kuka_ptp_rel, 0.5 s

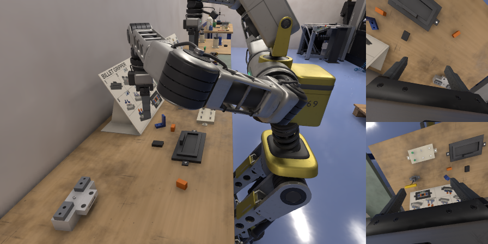R joints -18 138 48 105 139 -94 46, 342 -215 338, 0 0 -100, 0 100 0, 110. L joints 118 44 -99 102 -68 96 -103, 423 181 226, 0 0 -100, -34 94 0, 92. Torso joints 379. Base. Camera 191 758 507, 18 -86 -48, -98 -20 0

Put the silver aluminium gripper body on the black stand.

R: PTP_REL {A1 -0.01, A2 -0.08, A3 -0.04, A4 0.11, A5 -0.06, A6 0.08, A7 0.02}
L: PTP_REL {A1 -4.80, A2 6.31, A3 -6.90, A4 -13.91, A5 -6.63, A6 -3.86, A7 11.66}
